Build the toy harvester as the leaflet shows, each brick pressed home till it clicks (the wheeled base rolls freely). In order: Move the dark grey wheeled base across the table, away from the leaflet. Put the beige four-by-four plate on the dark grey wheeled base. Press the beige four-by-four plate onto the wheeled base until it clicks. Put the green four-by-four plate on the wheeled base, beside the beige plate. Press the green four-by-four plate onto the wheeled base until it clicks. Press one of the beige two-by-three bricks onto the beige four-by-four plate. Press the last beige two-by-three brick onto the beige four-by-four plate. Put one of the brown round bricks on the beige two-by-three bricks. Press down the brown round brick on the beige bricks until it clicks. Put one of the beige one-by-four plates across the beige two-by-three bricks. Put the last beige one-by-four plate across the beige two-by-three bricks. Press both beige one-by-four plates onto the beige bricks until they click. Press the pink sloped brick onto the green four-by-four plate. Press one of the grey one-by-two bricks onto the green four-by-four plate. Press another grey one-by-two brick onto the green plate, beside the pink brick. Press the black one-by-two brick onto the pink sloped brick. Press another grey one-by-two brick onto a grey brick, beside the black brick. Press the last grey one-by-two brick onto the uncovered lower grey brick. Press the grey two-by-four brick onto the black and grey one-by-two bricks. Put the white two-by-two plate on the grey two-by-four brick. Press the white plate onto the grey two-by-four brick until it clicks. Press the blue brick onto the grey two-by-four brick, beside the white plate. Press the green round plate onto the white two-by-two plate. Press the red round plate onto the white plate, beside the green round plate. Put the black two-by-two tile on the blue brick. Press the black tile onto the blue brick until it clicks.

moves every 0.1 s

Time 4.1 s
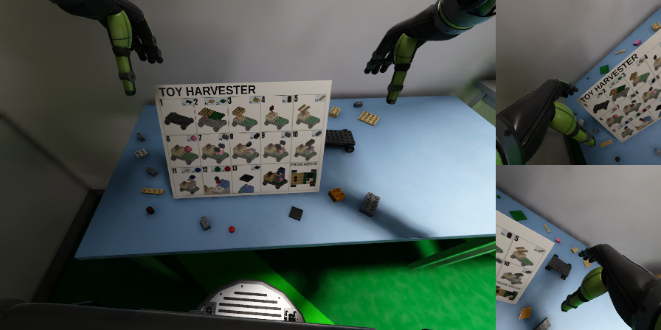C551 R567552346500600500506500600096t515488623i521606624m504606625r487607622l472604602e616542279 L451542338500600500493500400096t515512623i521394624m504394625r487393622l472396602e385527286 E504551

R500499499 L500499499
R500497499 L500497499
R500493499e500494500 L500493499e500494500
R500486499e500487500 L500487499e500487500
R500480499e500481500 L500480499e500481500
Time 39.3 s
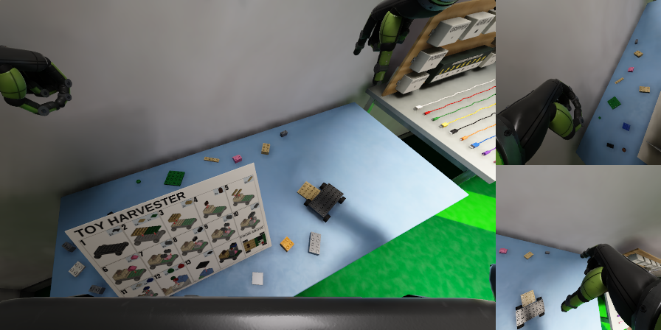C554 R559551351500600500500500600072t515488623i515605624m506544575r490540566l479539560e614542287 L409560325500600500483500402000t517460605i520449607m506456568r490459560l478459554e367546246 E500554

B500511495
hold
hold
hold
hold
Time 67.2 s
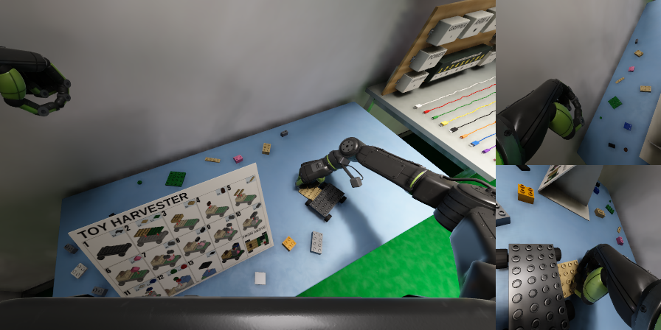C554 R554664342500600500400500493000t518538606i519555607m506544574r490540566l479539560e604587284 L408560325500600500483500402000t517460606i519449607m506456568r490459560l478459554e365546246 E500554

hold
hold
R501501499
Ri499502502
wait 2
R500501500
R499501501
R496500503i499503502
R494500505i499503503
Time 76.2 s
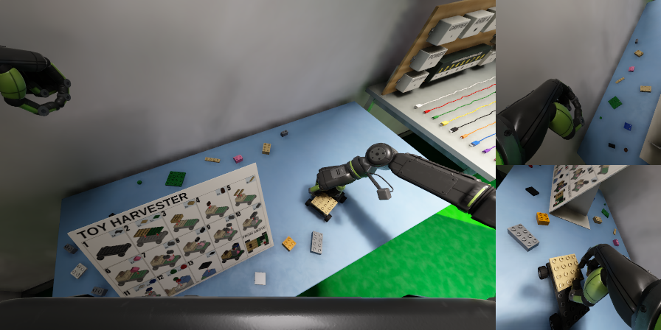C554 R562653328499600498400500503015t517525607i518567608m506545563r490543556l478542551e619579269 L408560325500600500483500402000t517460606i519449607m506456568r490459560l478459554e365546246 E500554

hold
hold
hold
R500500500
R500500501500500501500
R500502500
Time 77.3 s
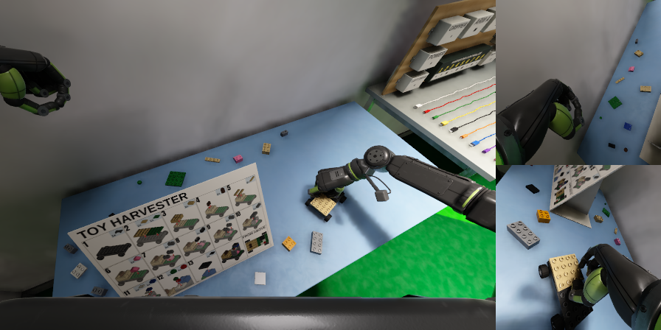C554 R562655328499600497400499503015t517525607i518567608m506545563r490543556l478542551e618580270 L408560325500600500483500402000t517460606i519449607m506456568r490459560l478459554e365546246 E500554

hold
R500501499
hold
R500501500
hold
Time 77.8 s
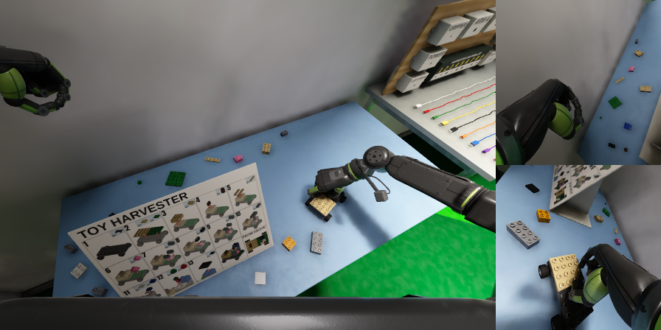C554 R562656328499600497400499503015t517525607i518567608m506545563r490543556l478542551e618580270 L408560326500600500483500402000t517460606i519449607m506456568r490459560l478459554e365546246 E500554

hold
hold
hold
Rt501510496m500500499
R500500499
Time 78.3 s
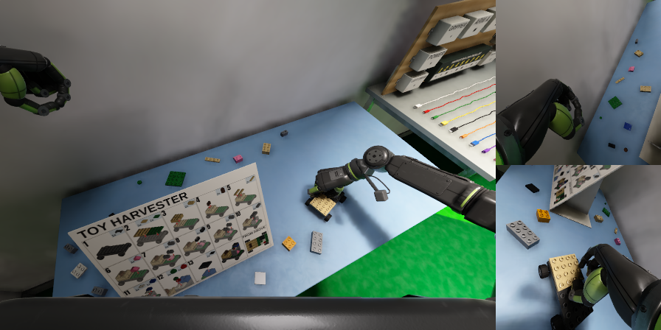C554 R562656328499600497400499503015t517525607i518567608m506545563r490543556l478542551e618580270 L408560326500600500483500402000t517460606i519449607m506456568r490459560l478459554e365546246 E500554

R500499499
R500497499
R501496499
R501495499
R500496499
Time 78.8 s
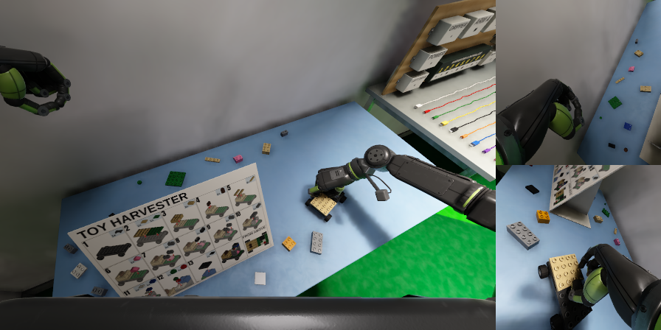C554 R562655328499600497400499503015t517525607i518567608m506545562r490543556l478542551e618580270 L408560325500600500483500402000t517460606i519449607m506456568r490459560l478459554e365546246 E500554

R500497499
hold
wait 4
R501500499500499500500
R501500500500498500500
R500501500
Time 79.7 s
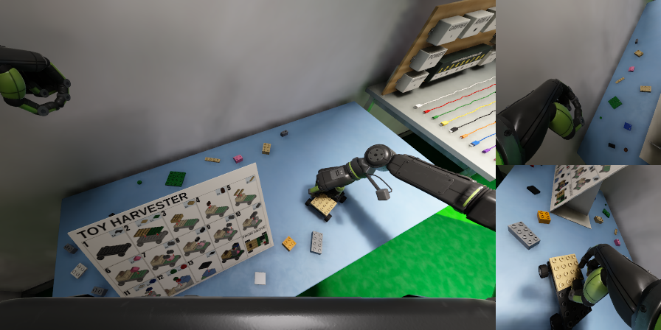C554 R562655328499600497400499501015t517525607i518567608m506545562r490543556l478542551e618580270 L408560325500600500483500402000t517460606i519449607m506456568r490459560l478459554e365546246 E500554

R500501500
R500501499
R500501499
R500502499
hold
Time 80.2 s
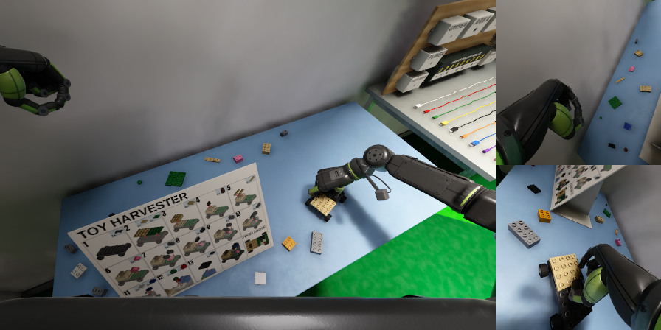C554 R562656328499600497400499501015t517525607i518567608m506545562r490543556l478542551e618581270 L408560325500600500483500402000t517460606i519449607m506456568r490459560l478459554e365546246 E500554

R500501499
hold
R501501499
hold
hold
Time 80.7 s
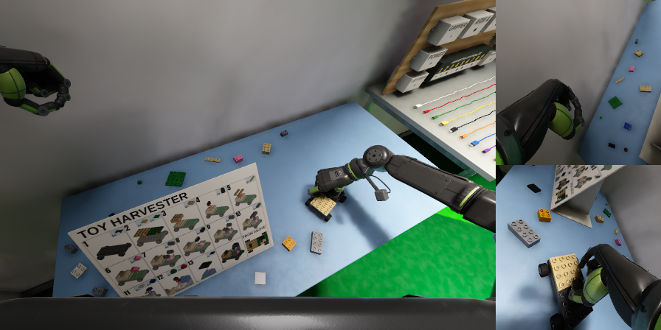C554 R562656328499600497400499501015t517525607i518567608m506545562r490543556l478542551e618581270 L408560326500600500483500402000t517460606i519449607m506456568r490459560l478459554e365546246 E500554

R500500499
hold
hold
hold
Rt501505498i501495498
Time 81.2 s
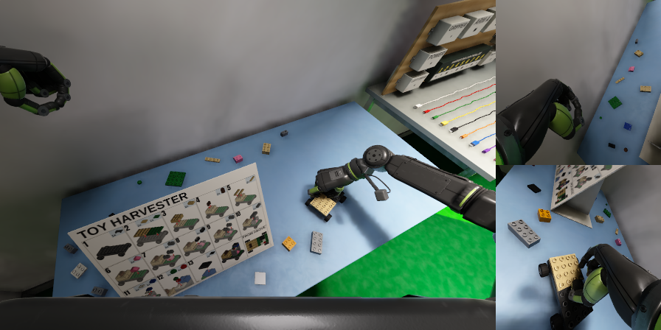C554 R562656328499600497400499501015t517525607i518567608m506545562r490543556l478542551e617581270 L408560326500600500483500402000t517460606i519449607m506456568r490459560l478459554e365546246 E500554

R500499499t499500500i500499500
R500498499t500498500i500502500
R501496499t499496500i499504500
R501490499t500497500m500500501
R500483499t500499500m500499505r500498504l500499501
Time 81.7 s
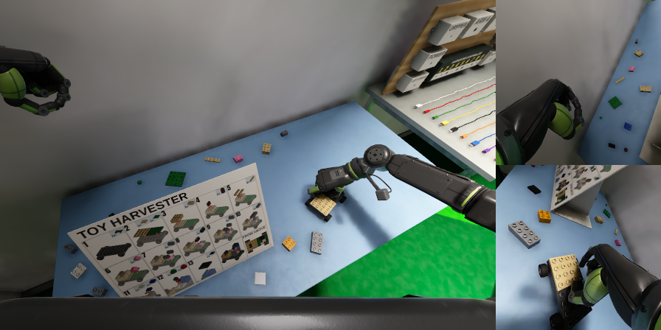C554 R562654328499600497400499501020t516522607i517570608m506545562r490543556l478542551e618580270 L408560325500600500483500402000t517460606i519449607m506456568r490459560l478459554e365546246 E500554

R500479500m500498507r500499504l501498505
R501480500m500499509r500497504l501498504
R500488499r500499505l501498504
R500495499m500501504r500499505l500499505
Rm500500502r500501503
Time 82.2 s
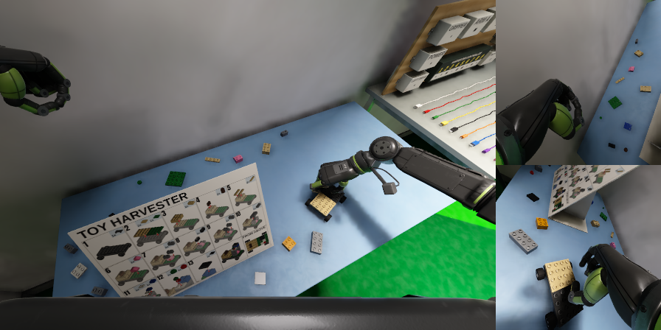C554 R562647328499600497400499501019t517523607i517571608m506543573r490540563l479539557e620577269 L408560325500600500483500402000t517460606i519449607m506456568r490459560l478459554e365546246 E500554

Rr500500502
Rm500500501r500500501
Rt513507502i500508503m500500506r500500502l501500500
Rt537525500i500531508m498510531r500499515l501500504
Rt548544490i502558499m497552551r497524548l497508530
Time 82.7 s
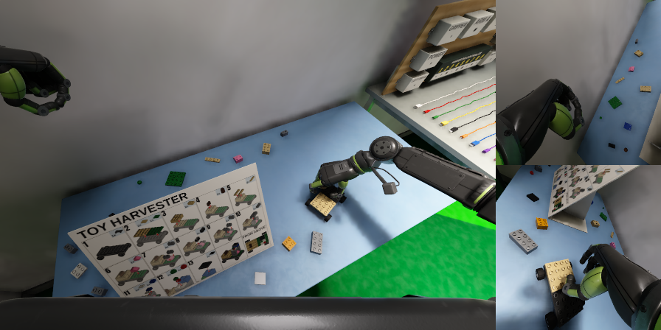C554 R562647328499600497400499501017t541535610i516590616m506546594r490538574l479538562e620577269 L408560325500600500483500402000t517460606i519449607m506456568r490459560l478459554e365546246 E500554

Rt537558475i509559487m498596531r492575549l487542545
Rt508559466i508540482m500595500r493598520l477575526
Rt491542472i507514490r495583484l483572500
Rt495519483i503505495m501520486r500531485l493537489
Rt496503499i499492508m500501499r500507494l500511493
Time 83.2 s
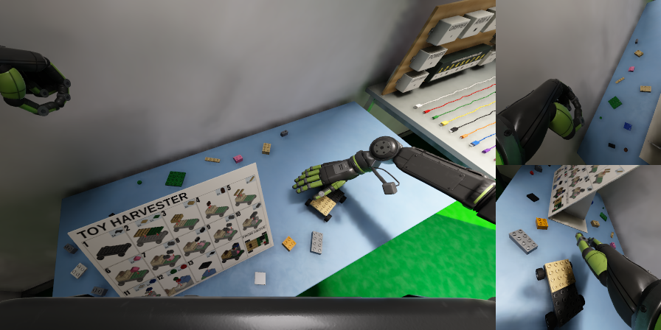C554 R562647328499600497400499501027t562602573i525640600m504648608r482640603l459614593e620577269 L408560325500600500483500402000t517460606i519449607m506456568r490459560l478459554e365546246 E500554

Rt497485512i492463525m499463518r501475515l501495503
Rt486471517i490430528m500414506r504432512l507464511
Rt474459510i494423517m502405471r507407479l516430493
Rt467457496i499443502m503435453r506428453l517433466
Ri502470496r504469452l506461460
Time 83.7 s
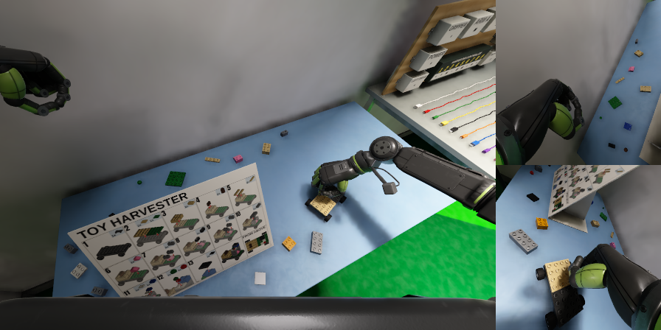C554 R562647328499600497400499501000t532556585i516556627m506545585r490541581l473540578e620577269 L408560325500600500483500402000t517460606i519449607m506456568r490459560l478459554e365546246 E500554

Rt485484495i501490498l504490472
Rt493495497i501495498m500499494r500500492l503500490
R501500498500500501500t497498498m500500496r500500497l501500495
R504501494499500506500t498498499
R508502489498499512500i500501500
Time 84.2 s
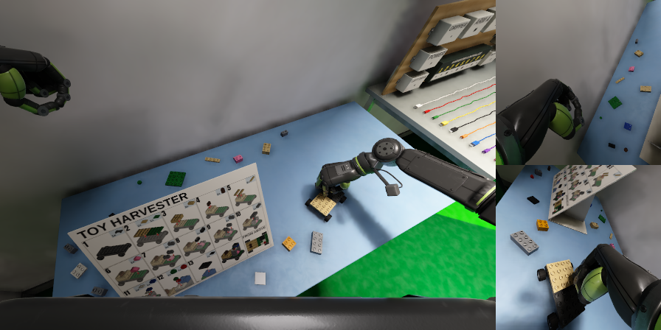C554 R563647326493600496400493501000t522544581i518546624m506543575r490540566l477538559e620577268 L408560325500600500483500402000t517460606i519449607m506456568r490459560l478459554e365546246 E500554

R512504485497499517500t499500500i499502501m500500499
R512505484497500519500i499502501
R510505486498500516500
R508504490499500511500
R504503494499500505500
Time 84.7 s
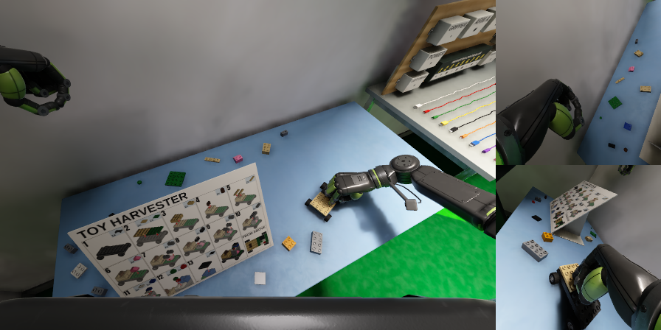C554 R567650320467594493406467501000t521544581i517547624m506543574r490540566l477538559e621581262 L408560326500600500483500402000t517460606i519449607m506456568r490459560l478459554e365546246 E500554

hold
hold
hold
hold
R499500499
R496504499
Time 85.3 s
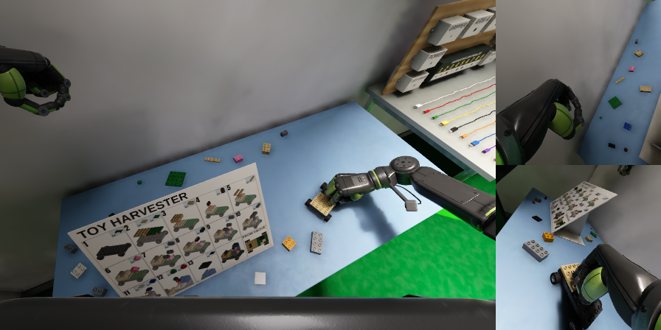C554 R567650320467594492406467501000t521544581i517547624m506543574r490540566l477538559e621582262 L408560326500600500483500402000t517460606i519449607m506456568r490459560l478459554e365546246 E500554

R494507498
R497509499
R499510499
R500509499
R501512498
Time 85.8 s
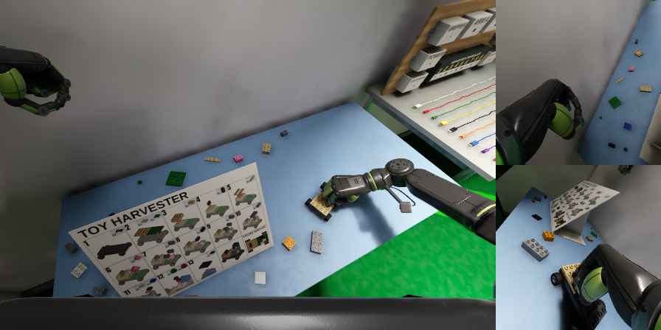C554 R565653321466594492406466501000t521544581i518546624m506543574r490540566l477538559e620584263 L408560326500600500483500402000t517460606i519449607m506456568r490459560l478459554e365546247 E500554

R501515498
R501516499i500503501
R501516499
R500517498499499499500
Ri499504501
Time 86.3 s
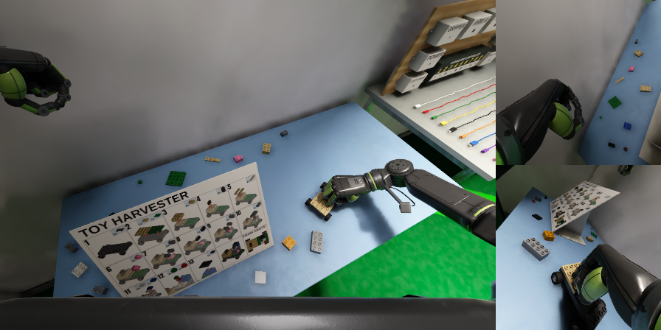C554 R566654321465593492406465500000t521544581i518546624m506543574r490540566l477538559e620585264 L408560326500600500483500402000t517460606i519449607m506456568r490459560l478459554e365546247 E500554

R500517498
hold
R500518498
hold
hold
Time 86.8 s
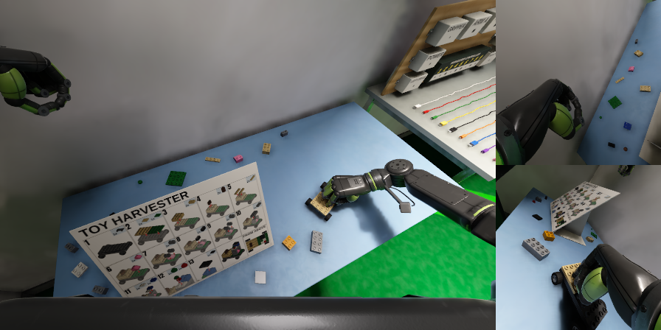C554 R566654321465593492406465500000t521544580i518546624m506543574r490540566l477538559e619585264 L408560326500600500483500402000t517460606i519449607m506456568r490459560l478459554e365546247 E500554

hold
hold
Ri499505502
hold
hold
Ri499506501
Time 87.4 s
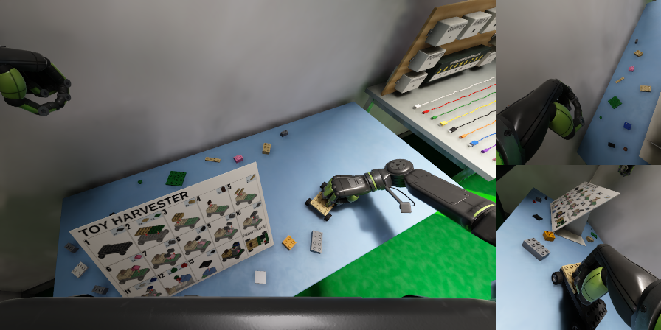C554 R566653321465593492406465500000t521544581i517547624m506543574r490540566l477538559e619585264 L408560326500600500483500402000t517460606i519449607m506456568r490459560l478459554e365546247 E500554

hold
Ri499506502
R500517499
R500514499
R499510499
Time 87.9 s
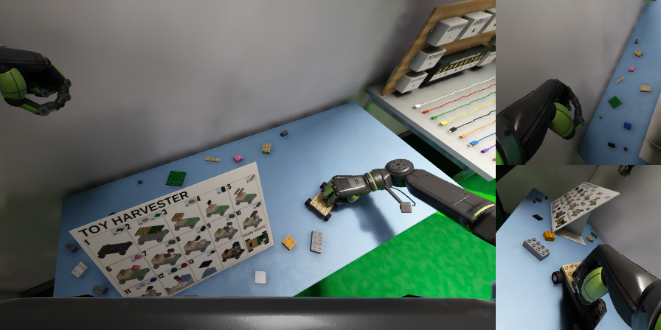C554 R566653321465593492406465500000t521544581i517548625m506543574r490540566l477538559e619585264 L408560326500600500483500402000t517460606i519449607m506456568r490459560l478459554e365546247 E500554

R499507499i499505501
R499504500
R499503500
R499501500
R500500499i498507501
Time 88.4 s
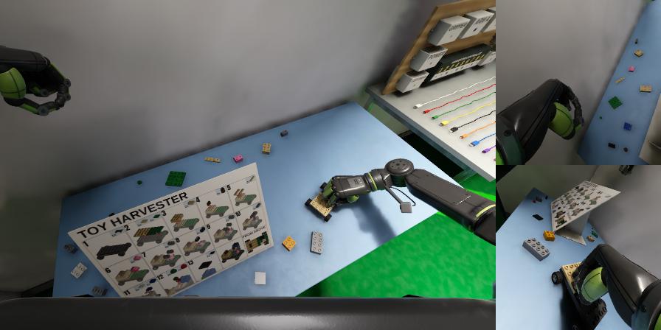C554 R565653320466594491406466501000t521544580i517547624m506543574r490540566l477538559e620584263 L408560326500600500483500402000t517460606i519449607m506456568r490459560l478459554e365546246 E500554

R500498499
R500494499
R498490501i498507501
R493491507i499502500
R487496512i500499500
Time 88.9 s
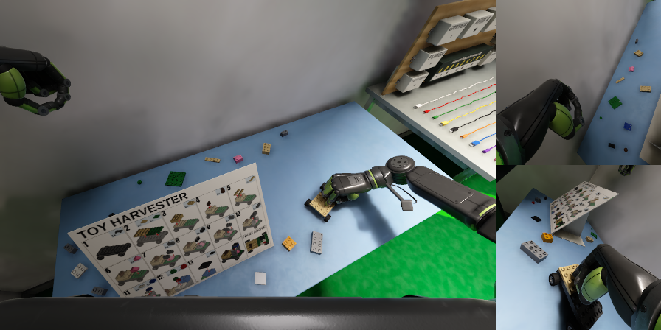C554 R564651321467594492406467501000t521544581i517550625m506543574r490540566l477538559e620583263 L408560326500600500483500402000t517460606i519449607m506456568r490459560l478459554e365546246 E500554

R486499514i500498500
R489501511
R494501505
hold
R500499499
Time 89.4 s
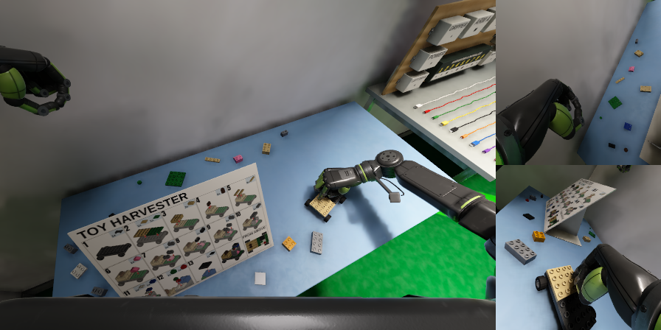C554 R559651326467594491406467501000t521544580i517547624m506543574r490540566l477538559e617586267 L408560325500600500483500402000t517460606i519449607m506456568r490459560l478459554e365546246 E500554

hold
hold
hold
R500499498500501500500
R500499496
R500502496
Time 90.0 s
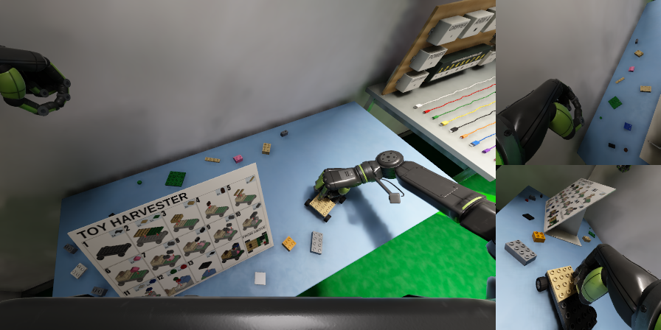C554 R559651325467594492406467501000t521544580i517547624m506543574r490540566l477538559e617586266 L408560325500600500483500402000t517460606i519449607m506456568r490459560l478459554e365546246 E500554

R500507498
R500509499
R500508500
R500509499
R500512498
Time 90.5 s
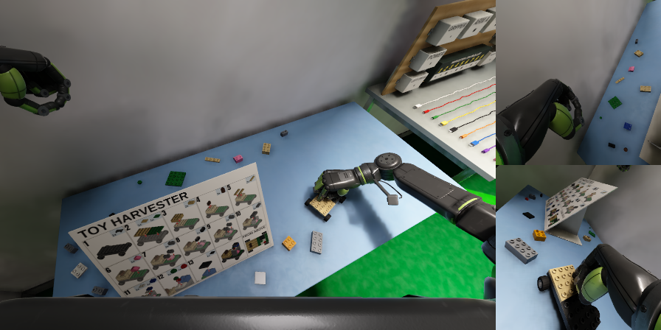C554 R559653326466594492406466501000t521544580i518545624m506543574r490540566l477538559e616587267 L408560326500600500483500402000t517460606i519449607m506456568r490459560l478459554e365546246 E500554

R500515498
R501515498
R501516498
R500518498i499503501
Ri499504501
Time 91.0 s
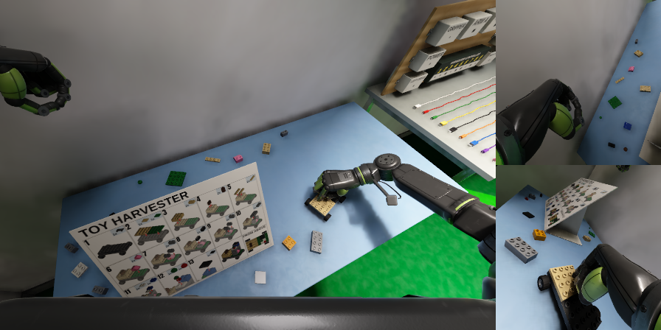C554 R559654326465593492406465501000t521544580i518545624m506543574r490540566l477538559e616588268 L408560326500600500483500402000t517460606i519449607m506456568r490459560l478459554e365546247 E500554

R501518498
R501519498
Ri499503501
hold
Ri499504501
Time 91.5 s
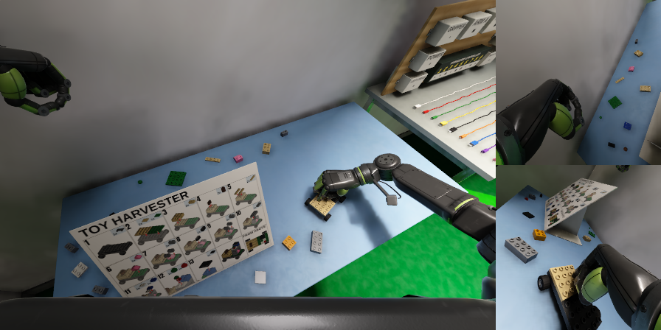C554 R560654327465593492406465501000t521543580i518545623m506543574r490540566l477538559e616588269 L408560326500600500483500402000t517460606i519449607m506456568r490459560l478459554e365546247 E500554

Ri499504501
Ri499505502
hold
Ri499506502
Ri499507502
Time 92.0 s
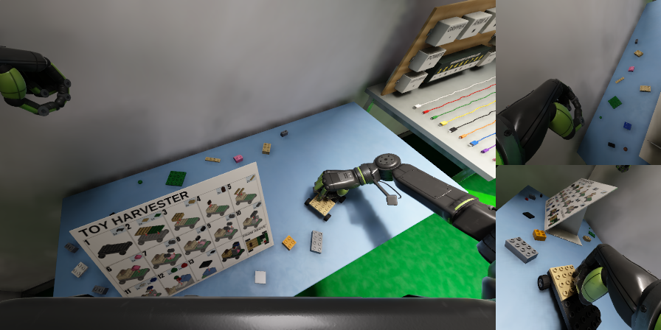C554 R560654327465593492406465501000t521544581i518546624m506543574r490540566l477538559e616588269 L408560326500600500483500402000t517460606i519449607m506456568r490459560l478459554e365546247 E500554

Ri499508502
hold
hold
Ri498507502
R500517498
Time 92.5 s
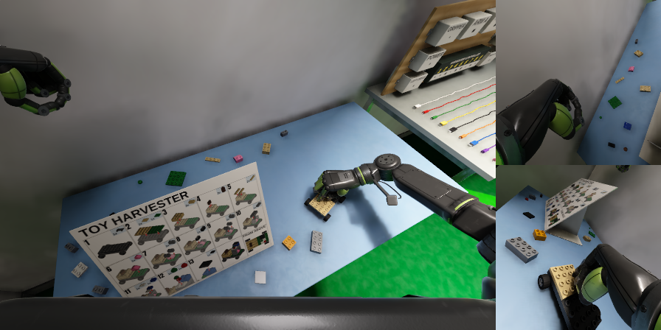C554 R560654326465593492406465501000t521544581i518547624m506543574r490540566l477538559e615588269 L408560326500600500483500402000t517460606i519449607m506456568r490459560l478459554e365546247 E500554

R500512498
R500508499i498507501
R499505499i498507501
R499502499
R499501499i498508502
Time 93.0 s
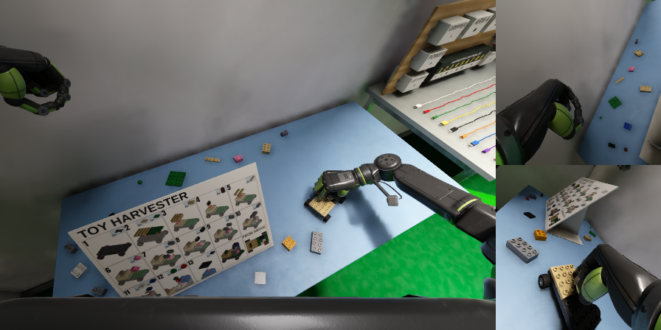C554 R559654325466594492406466501000t521544581i517549625m506543574r490540566l477538559e616587267 L408560326500600500483500402000t517460606i519449607m506456568r490459560l478459554e365546246 E500554

R500500500
R500499500
R499496500i499506501
R499491499i499504500
R503489496i499503500
